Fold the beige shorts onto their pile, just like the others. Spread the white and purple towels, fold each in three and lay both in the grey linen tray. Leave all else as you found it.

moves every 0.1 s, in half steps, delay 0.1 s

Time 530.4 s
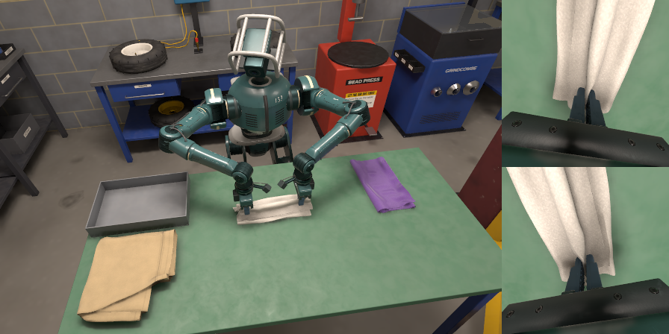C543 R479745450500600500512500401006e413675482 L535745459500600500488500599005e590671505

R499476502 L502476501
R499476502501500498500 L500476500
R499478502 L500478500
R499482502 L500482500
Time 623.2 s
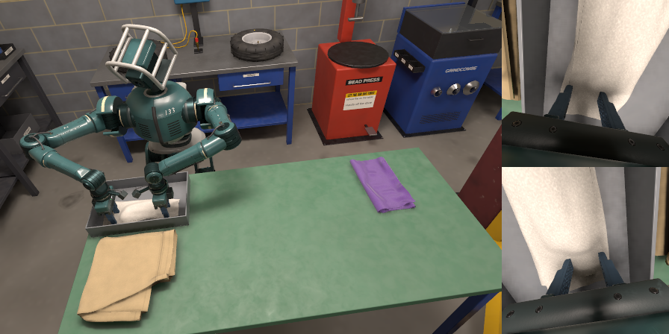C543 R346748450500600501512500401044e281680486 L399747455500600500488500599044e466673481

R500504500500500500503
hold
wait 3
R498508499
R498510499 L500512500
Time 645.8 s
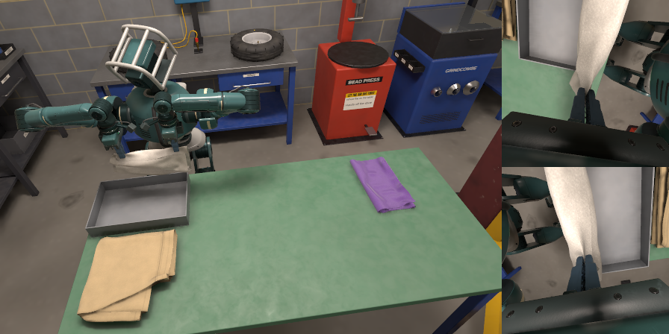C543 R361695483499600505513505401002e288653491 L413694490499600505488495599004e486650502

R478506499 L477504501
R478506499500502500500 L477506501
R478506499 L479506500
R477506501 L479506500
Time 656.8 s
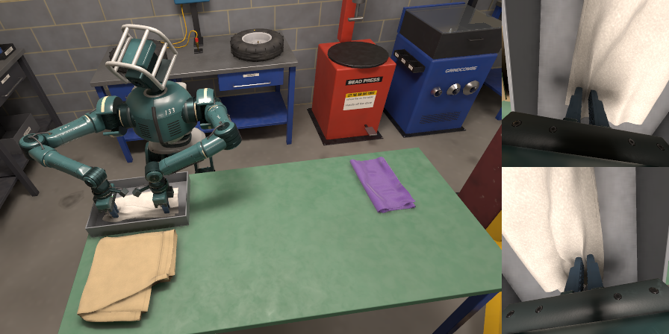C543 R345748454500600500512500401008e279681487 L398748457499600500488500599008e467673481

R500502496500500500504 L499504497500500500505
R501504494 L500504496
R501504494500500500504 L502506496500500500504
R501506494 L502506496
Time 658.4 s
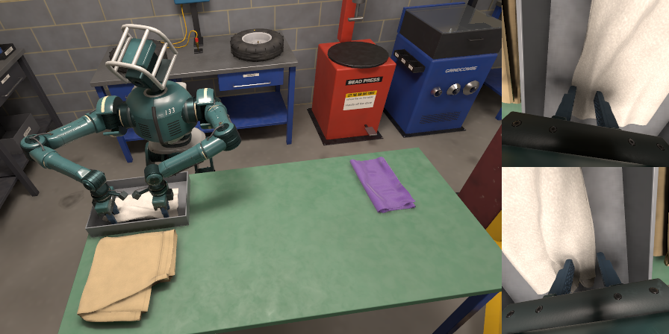C543 R346748450500600500512500401040e281681485 L398748454499600500489500599032e466674481

L501508498
R499506497
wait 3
R501498498 L501502498
R501490498 L501496498
R500482500 L500488500499498497500
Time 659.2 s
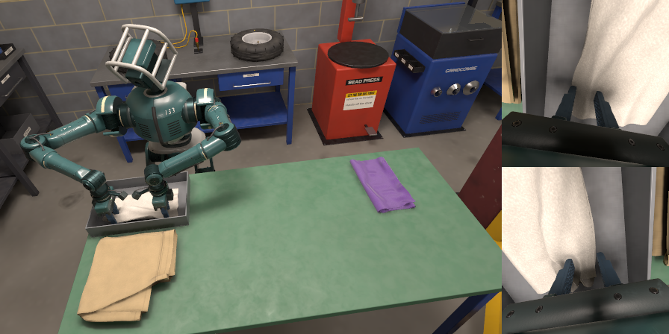C543 R346748450500600500512500401040e281681485 L399748454499600501488499599032e466674481

R500476500500500500503 L502482501499498497503
R500476500 L499478502
R499478502500498500510 L500478500500500500506
R497478505 L500476504
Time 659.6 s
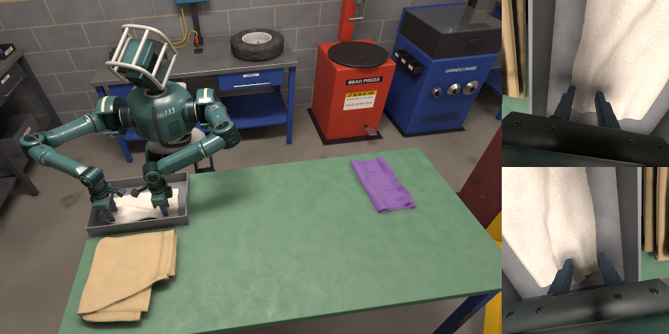C543 R346743450500600500512500401047e281679486 L399744454501600500488500599039e466672481

R498478508500500500508 L501476507500500500506
R498480512 L500476512
R496482516500500500507 L501476514500500500506
R496484520 L500478516
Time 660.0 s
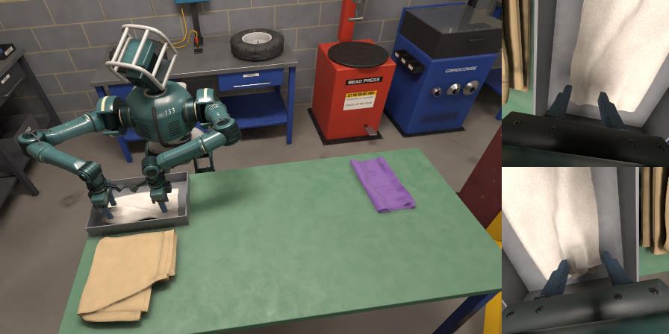C543 R345738452500600500512500401062e279678487 L399739456501600500488500599051e467669482

R494486524500500500505 L499478518500500500504
R494488524 L500480521
R495492522500500500505 L500482521500500500504
R494494519 L501484519
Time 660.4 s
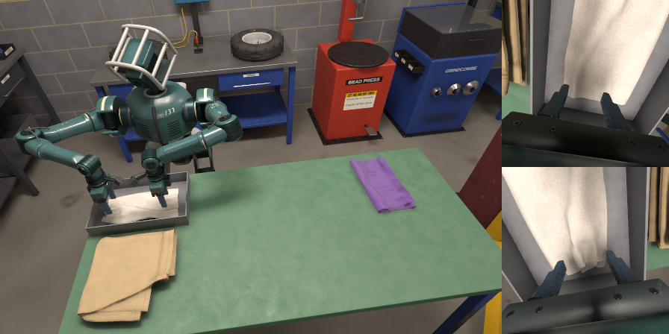C543 R344736456500600500513500401070e277677490 L399735460500600500488500599056e468667484

R495496518 L501486514
R496498511 L500492509
hold
R500500500
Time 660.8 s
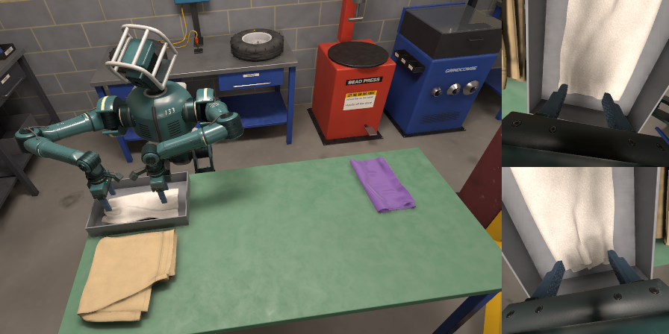C543 R343735460500600500513500401075e275677492 L399732463500600500488500599060e469665485

L500502500
hold
R501510498
R501520498
R499528497
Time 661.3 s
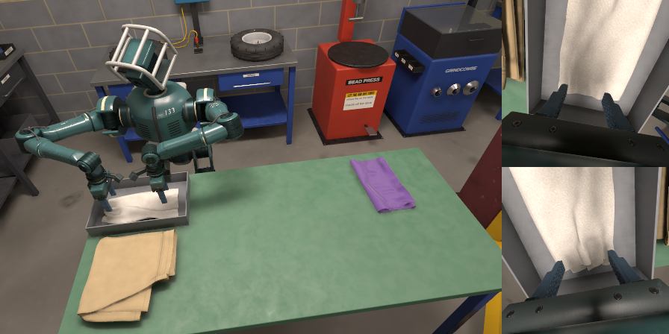C543 R343736460500600500513500401075e275677492 L399732463500600500488500599060e469665485

R499532497
R499534497
R499534497
R501530498e505504496
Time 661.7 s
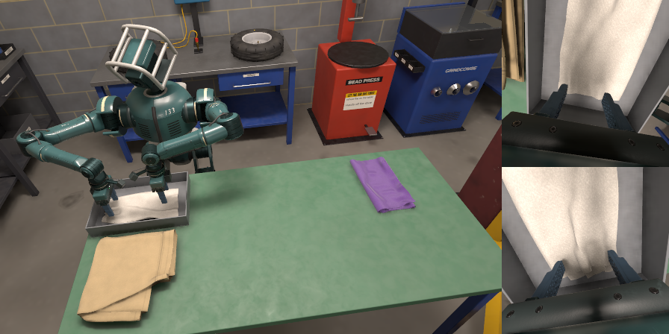C543 R343742459500600500513500401075e275680491 L399732463500600500488500599060e469665485

R501524498
R501512498
hold
hold
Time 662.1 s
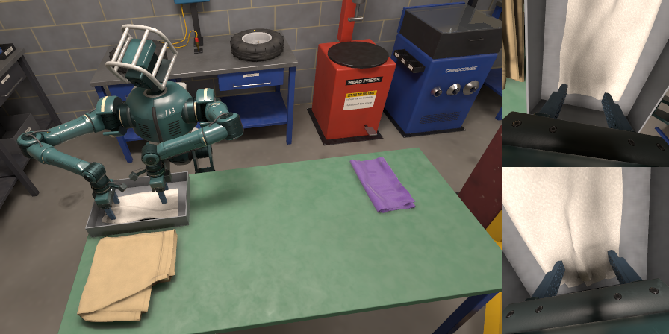C543 R343747459500600500513500401075e276681490 L399732463500600500488500599060e469665485

hold
R500504500
R500508500
R500512500
R500510500
R500510500
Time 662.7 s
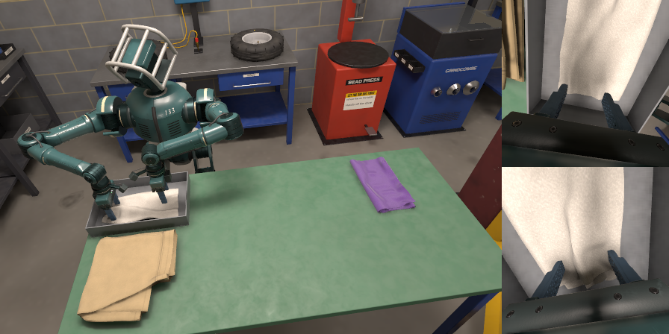C543 R343748459500600500513500401075e276681490 L399732463500600500488500599060e469665485

R498512499
R498512499500502500500
R500510500
hold
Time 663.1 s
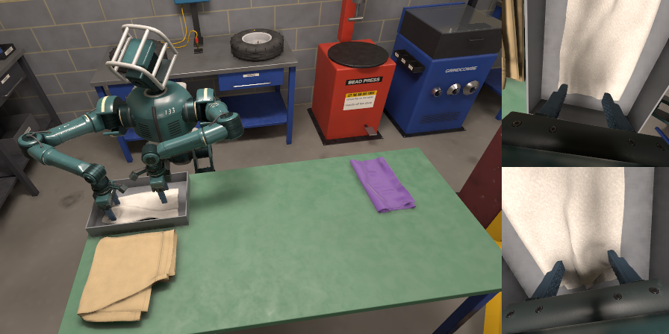C543 R343749459500600501512501401075e276681490 L399732463500600500488500599060e469665485

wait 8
R498510499500500500500
hold
hold
R499510502
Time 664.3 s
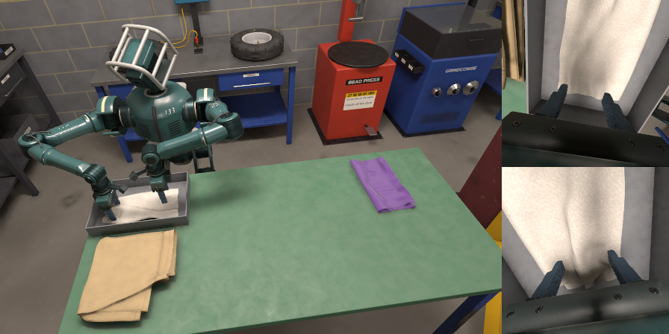C543 R343749459500600501512501401075e276681490 L399732463500600500488500599060e469665485

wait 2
R498510499501500498503
hold
R499510502500500500505
R499510502
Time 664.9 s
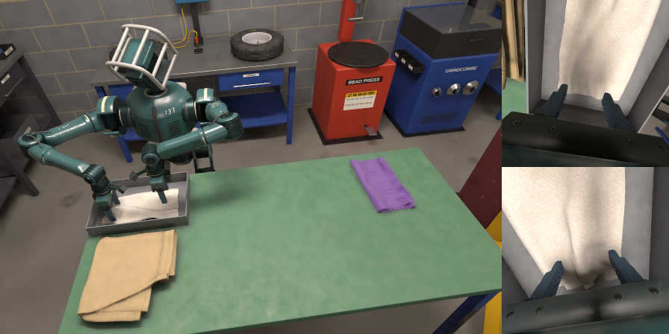C543 R343749459500600501512501401078e276682490 L399732463500600500488500599060e469665485

R500510500500500500504
hold
R499512502500500500503
hold
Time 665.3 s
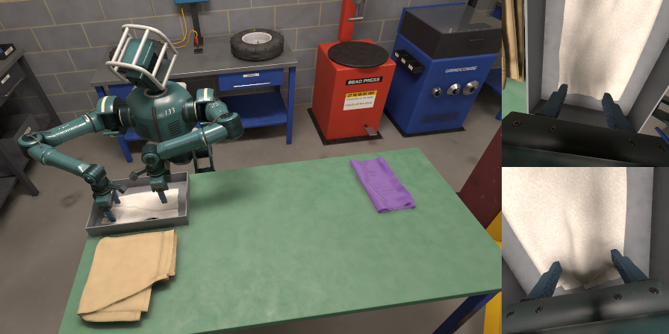C543 R343749459500600501512501401086e276682490 L399732463500600500488500599060e469665485

R497512501500500500504
hold
R498510499500500500504
hold
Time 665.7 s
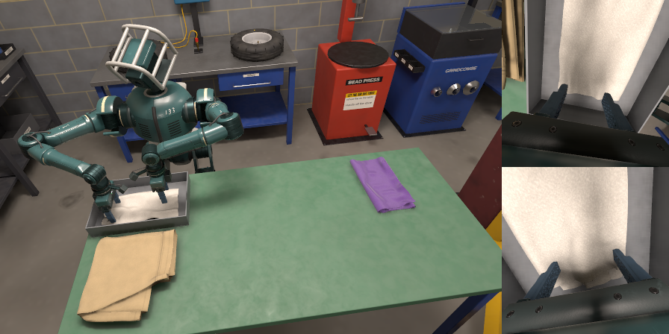C543 R343749459500600501512501401092e276682490 L399732463500600500488500599060e469665485

R499512502500500500504
hold
R499512502500500500504
hold
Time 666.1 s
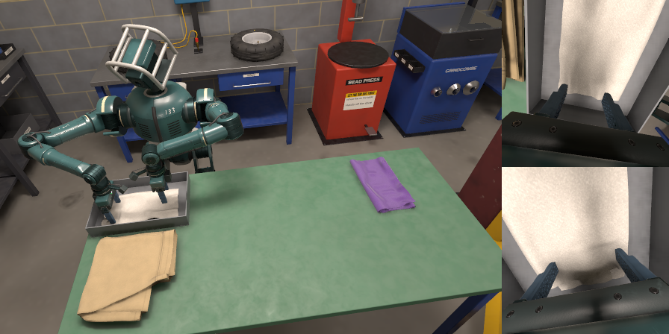C543 R343749458500600501512501401099e276682490 L399732463500600500488500599060e469665485

R499510502500500500504
hold
R498512499
hold
hold
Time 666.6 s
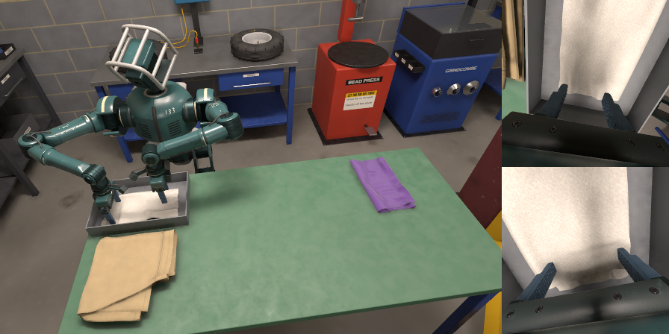C543 R343749458500600501512501401106e276682490 L399732463500600500488500599060e469665485

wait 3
R499496502 L500492500
R499480502499500502497 L500484500
R500464500497500501500 L500478500
R500452500498500499496 L500474500
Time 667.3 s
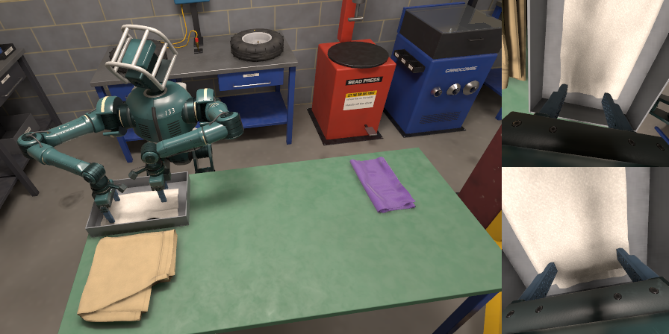C543 R343746459499600501512501401103e276681490 L399730463500600500488500599060e469664485

R500444500 L498470499
R501438498500500500495 L497470501
R501436498 L497470501
R501438498500498500494 L497470501
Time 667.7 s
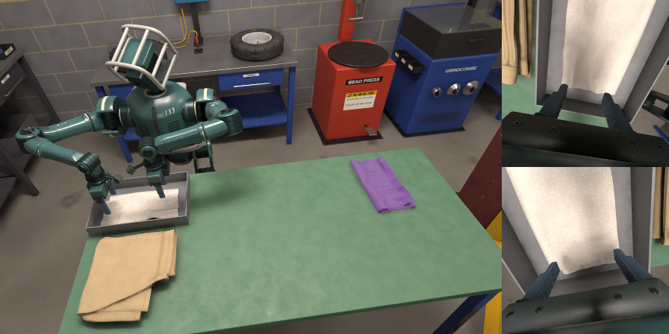C543 R343733458500600500512500401094e275677491 L399723463500600500488500599060e469662486

R502448496500496500500 L496474500500496500500
R501462494500492500497 L496480498500492500500
R503474490500484500500e507484499 L495486497502484501500e493484505
R502480488500478500496 L492488498500478500500e491484504
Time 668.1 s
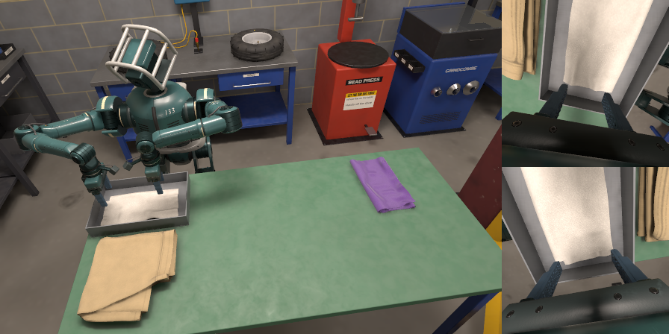C543 R344723458500600500515500401085e276673491 L398718463500600500485500599060e469659487

R503480481500476500500 L490488497500476500500e488488500
R505482475499474502496 L489488496500474500500
R506484469499474502500 L487490495500474500500
R506486464500474500496 L485490494500474500500
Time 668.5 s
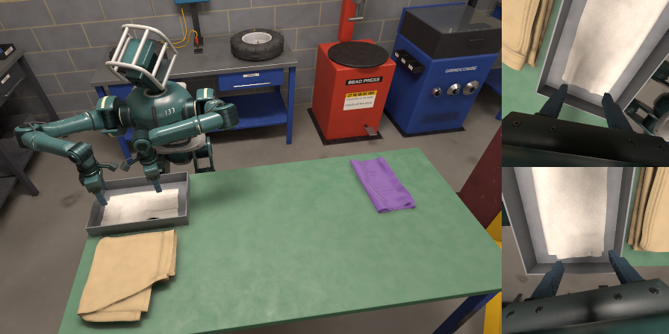C543 R344719454500600500533500406077e279670490 L396716462500600500467500594060e466656487

R508488461500474500500 L485492494500474500500
R508490456500476500497 L483494493500476500500
R510490453500476500500 L483494493499476502500
R510490448498476499497 L481494494500476500500
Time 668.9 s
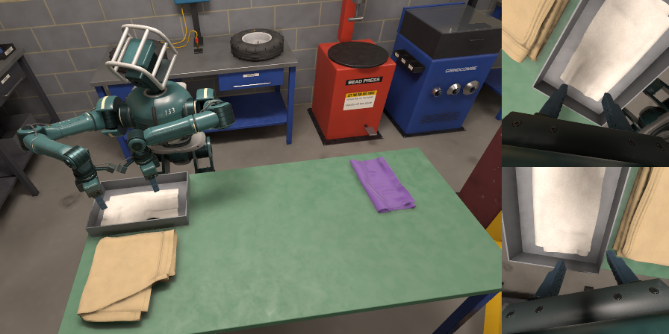C543 R346716445500600501550501414070e284670486 L392714461500600501450500586060e462654487

R510492448498478499500 L482494492500478500500
R508496448499478502497 L482496492500478500500
R510498448499480502500 L482498492500480500500
R510496448500482500497 L482498492500480500500
